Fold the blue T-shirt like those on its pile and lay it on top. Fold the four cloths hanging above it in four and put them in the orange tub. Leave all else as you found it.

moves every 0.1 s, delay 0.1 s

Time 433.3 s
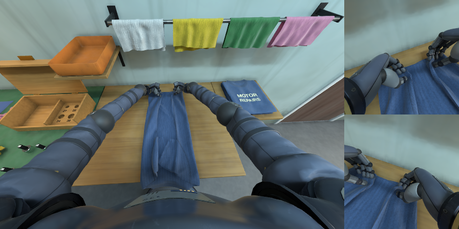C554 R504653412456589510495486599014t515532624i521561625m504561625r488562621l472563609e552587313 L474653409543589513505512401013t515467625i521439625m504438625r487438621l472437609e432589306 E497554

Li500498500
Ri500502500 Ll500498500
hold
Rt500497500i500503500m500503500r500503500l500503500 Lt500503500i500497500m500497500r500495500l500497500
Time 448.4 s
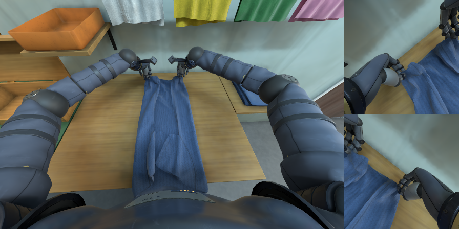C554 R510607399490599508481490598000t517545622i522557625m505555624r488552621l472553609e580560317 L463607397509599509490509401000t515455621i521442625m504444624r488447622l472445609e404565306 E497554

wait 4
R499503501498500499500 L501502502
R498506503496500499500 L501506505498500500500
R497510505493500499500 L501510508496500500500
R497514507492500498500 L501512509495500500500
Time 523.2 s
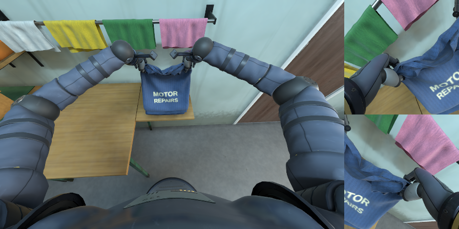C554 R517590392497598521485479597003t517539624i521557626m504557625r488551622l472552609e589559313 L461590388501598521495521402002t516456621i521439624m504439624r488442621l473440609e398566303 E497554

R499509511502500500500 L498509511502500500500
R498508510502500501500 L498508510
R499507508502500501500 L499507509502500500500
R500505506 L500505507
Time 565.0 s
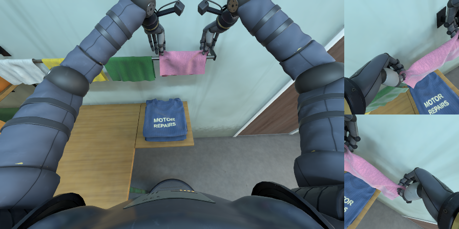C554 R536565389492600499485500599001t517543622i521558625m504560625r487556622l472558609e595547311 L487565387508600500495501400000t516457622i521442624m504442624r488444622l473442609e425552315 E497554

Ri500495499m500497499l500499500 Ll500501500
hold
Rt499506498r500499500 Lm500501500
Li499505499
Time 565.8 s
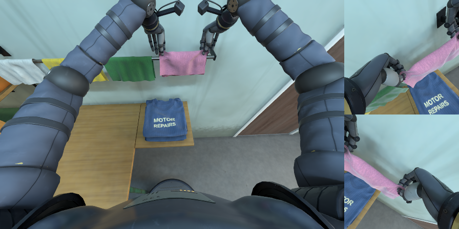C554 R536566389492600499485500599000t517543622i521557625m504559624r487554622l472556609e595547311 L487565387508600500495501400000t516457622i521443625m504443624r488445622l473443609e425552315 E497554

Lt500494498i500506498m500503499r500502500l500502500
Rt500507498r500499500
Rm500498499
hold
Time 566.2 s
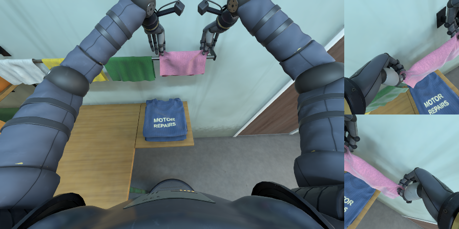C554 R536566389492600499485500599000t517543622i521557625m504558625r487554622l472556609e595547311 L487565387508600500495501400000t516457622i521442625m504444625r488447622l472445609e425552315 E497554

Ri500494498l500499500 Lt500493497
R500495500m500497498 L500495500
R500487500 L500488500
R500477499502500500500m500497499 L500478499501500500500
R500469499503500501500 L500469498502500500500
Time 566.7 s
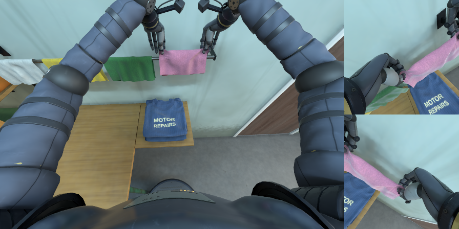C554 R536563389492600498485500599000t517543623i521558625m504558625r487554622l472555609e595546311 L487563387508600500495501400000t516457622i521443625m504444625r488448622l472445609e425550315 E497554

R500464498503500501500e497481500 L500464498504500500500
R500463498504500500500 L500463497505500500500e501478499
R500463496505500500500 L499464495505500500500
R499464493506500501500 L498464493505500500500
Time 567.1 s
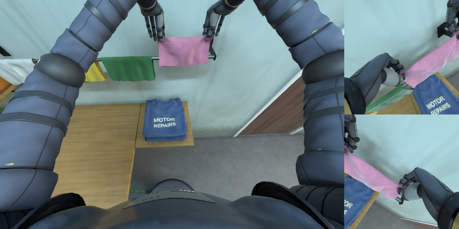C554 R536547389491600504485494599000t517543623i521558625m504558625r487554622l472555609e593537311 L487546386508599506495507400000t516457622i521443625m504444625r488448622l472445609e426540315 E497555

R497469487506500501500r500499500 L497469487506500499500
R496475480507500501500 L495474480507500499500
R494483472506500501500 L493483472506500500500
R492491466505500501500 L492491467505500500500
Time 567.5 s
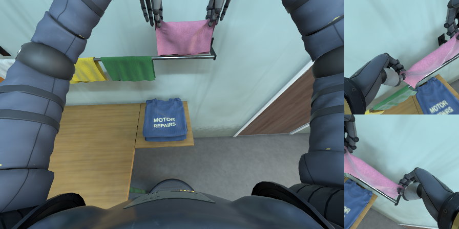C554 R535534382490598514485484598000t517543623i521558625m504558625r487553622l472555609e597534308 L485534380509598515495516401000t516457622i521443625m504444625r488448622l472445609e421537313 E497554

R489497465 L490498465503500500500
R488501466501500500500e508497494 L487502466501500500500
R487508470e507499495 L486509470
R486517474 L486517473e479512493
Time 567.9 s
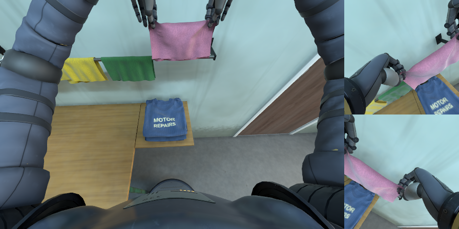C554 R531533369489598518486480597000t517543623i521558625m504558625r487553622l472555609e600534306 L481533367509598520495521402000t516457622i521442625m504444625r488448622l472445609e414539312 E497555

R486525479498500500500 L487525478498500500500e478515492
R488529483 L488529483497500500500
R489530487497500500500 L490530488
R491527491497500500500 L491527492497500500500
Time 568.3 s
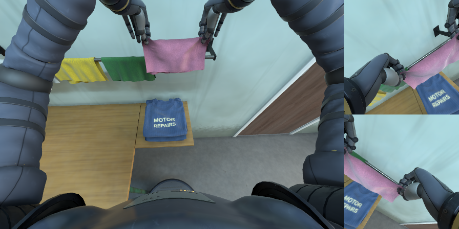C554 R525543360489598517486481597000t517543623i521558625m504558625r487553622l472555609e602537305 L476543357509598518496519402000t516457622i521442625m504444625r488448622l472445609e405546309 E497554

R493522495497500500500 L493522495
R495516497 L495516496498500500500
R497509498 L497509498
R499503499 L499503499499500501500
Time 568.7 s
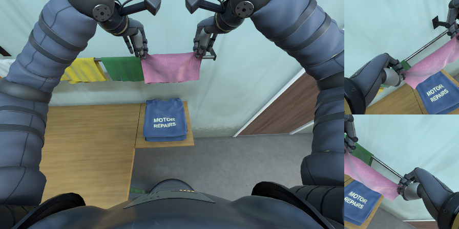C554 R522553357489599514486485598000t517543623i521558625m504558625r487553622l472555609e602542306 L472553354509598515496516401000t516457622i521443625m504444625r488448622l472445609e400553306 E497554

hold
hold
hold
B500500501
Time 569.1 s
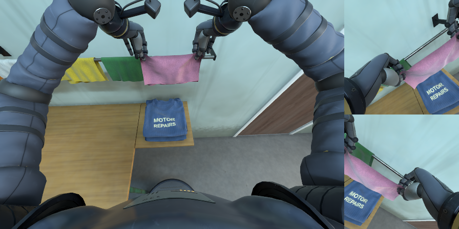C554 R521553356489598514486485598000t517543623i521558625m504558625r487553622l472555609e602542306 L472553354509599515496515401000t516457622i521443625m504444625r488448622l472445609e400553306 E497554

B500500509
B500500523
R498500499 L498500499 B500500538
R496500499500499499500 B500500551
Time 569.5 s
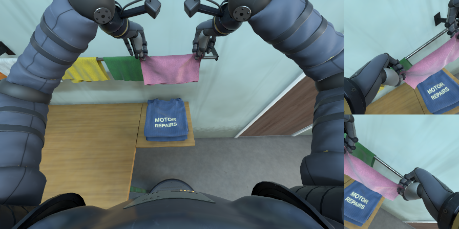C554 R521553357489598514486485598000t517543623i521558625m504558625r487553622l472555609e600542308 L472553354508599515495515401000t516457622i521443625m504444625r488448622l472445609e398553304 E497554

L496500500500500499500 B500500561
R497499500 L497500500 B500500568
B500500572
B500500572
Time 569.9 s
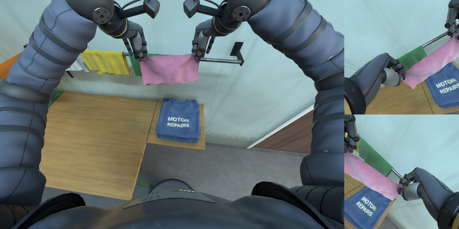C554 R521553356490599513485485598000t517543623i521558625m504558625r487553622l472555609e599542309 L472553354509599515496515401000t516457622i521443625m504444625r488448622l472445609e398553303 E497554

B500500569
B500500563
Rt499507497 B500500554
B500500542
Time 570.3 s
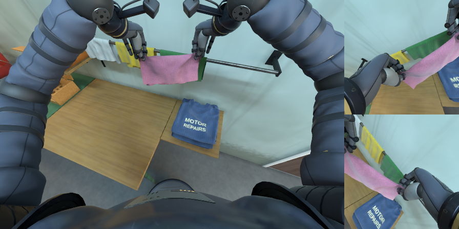C554 R521553356490599513485485598000t517543623i521558625m504558625r487553622l472555609e600542308 L472553354509598515496515401000t516457622i521443625m504444625r488448622l472445609e399553304 E497554

B500500527
R503500499 L503500500 B500500512
R504500499 L504500500
hold
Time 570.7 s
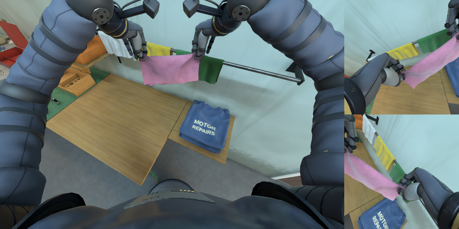C554 R521553356490599513485485598000t517543622i521558625m504558625r487553622l472555609e602542306 L472553354509598515496515401000t516457622i521443625m504444625r488448622l472445609e401553306 E497554

hold
R499500500
hold
hold
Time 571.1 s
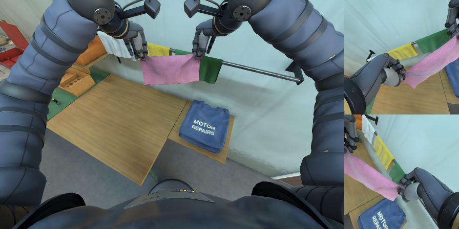C554 R521553356490599513485485598000t517543622i521558625m504558625r487553622l472555609e602542306 L472553354509599515496515401000t516457622i521443625m504444625r488448622l472445609e400553306 E497554

hold
hold
hold
hold
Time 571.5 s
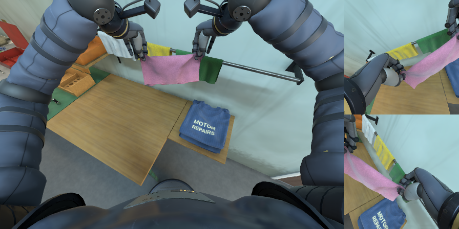C554 R521553356490599513485485598000t517543622i521558625m504558625r487553622l472555609e602542306 L472553354509598515496515401000t516457622i521443625m504444625r488448622l472445609e400553306 E497554

hold
hold
hold
hold
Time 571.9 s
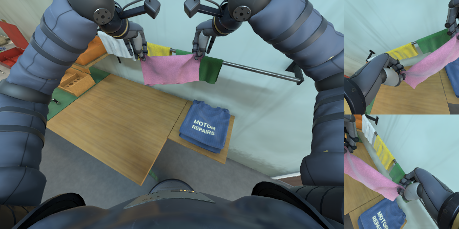C554 R521553356490599513485485598000t517543622i521558625m504558625r487553622l472555609e602542306 L472553354509598515496515401000t516457622i521443625m504444625r488448622l472445609e400553306 E497554

hold
hold
R496506502500499500500 L496506501500499500500
R492512505501498500500 L492512502501498500500
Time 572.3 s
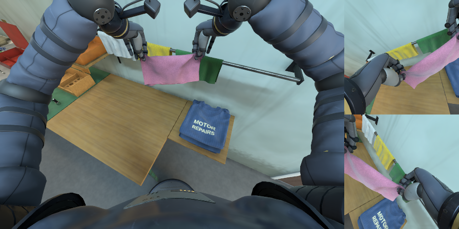C554 R521553356490599514485485598000t517543622i521558625m504558625r487553622l472555609e602542306 L472554354509598515496515401000t516457622i521443625m504444625r488448622l472445609e400553306 E497554

R487520508501498500500 L488520503501498500500
R483525509502497501500 L484525504502497500500
R482527510502497501500 L482527504502497500500
R482527510502496500500 L483527504502497500500
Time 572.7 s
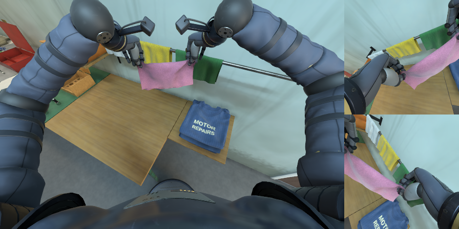C554 R514564360488598515480483597000t517543622i521558625m504558625r487553622l472555609e599548309 L465564356508598518500518402000t516457622i521443625m504444625r488448622l472445609e394561301 E497554

R482527510502496500500 L483528503501496500500
R482528509502497501500 L483528503501496500500
R482527509502497501500 L483527504502497500500
R482527509502497501500e491512504 L482527504502497501500
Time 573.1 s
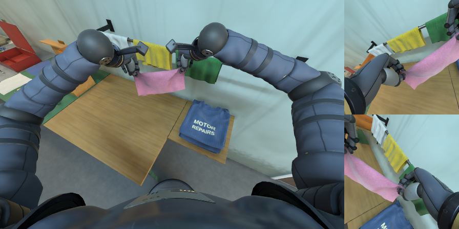C554 R506576365487598517475480595000t517543622i521558625m504558625r487553622l472555609e594555311 L458576358507598520505520402000t516457622i521443625m504444625r488448622l472445609e388568294 E497554

R482527509502497501500 L482527504502497501500
R482528509502497500500 L483527504502497500500
R482528509502497500500 L483527504502497500500t501494498
R482527509502497501500 L482527504502497500500
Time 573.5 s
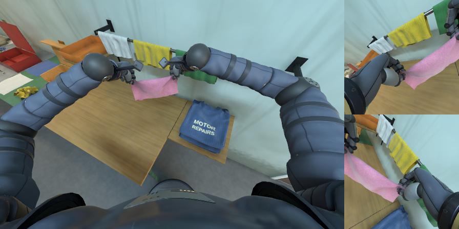C554 R498588369486597519471478593000t517543622i521558625m504558625r487553622l472555609e589561313 L450588360506597523509523403000t516457622i521443625m504444625r488448622l472445609e382573287 E497554

R482527509502498501500 L482527504502497500500e488506483
R481527509502498501500 L482527503501497500500
R481526509502498501500 L481526504501497500500
R481526509502497500500e484511503 L481526505502498500500
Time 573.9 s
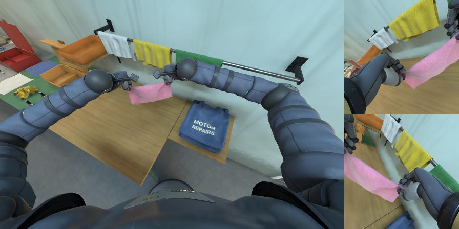C554 R491598373484597521469475592000t517543622i521558625m504558625r487553622l472555609e584566314 L443598361505597525513524404000t516457622i521443625m504444625r488448622l472445609e379575281 E497554

R480525509501497500500e483510503 L481526505502498501500
R479525509501498501500e481511503 L480525505502497501500
R478524509502498501500 L480524506
R478523509502498501500 L479524507501498500500
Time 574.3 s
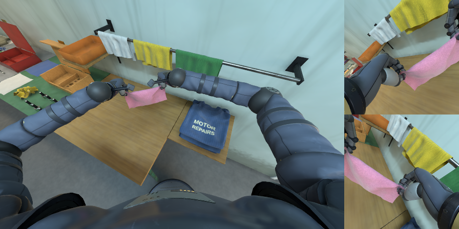C554 R481611377483596522465473590000t517543622i521558625m504558625r487553622l472555609e574572316 L433611364503596528516527405000t516457622i521443625m504444625r488448622l472445609e375578274 E497554

R478524509501498501500 L479524506501497500500
R478524510501497501500 L478524506502497500500
R478524509502497501500 L479523506502498500500
R478523509502498501500 L480524506501498500500
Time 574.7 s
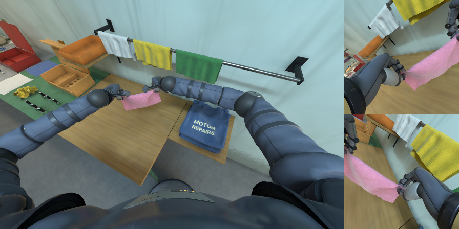C554 R472620381481596522462472588000t517543622i521558625m504558625r487553622l472555609e566577316 L425620367502595530520529406000t516457622i521443625m504444625r488448622l472445609e374580270 E497554

R478525508502498501500 L480525505501498501500
R480526507 L480526504502498501500
R482528506502499501500e476510496 L482527503502498500500e500505494
R483528505502499501500 L484529502502498500500e501506495
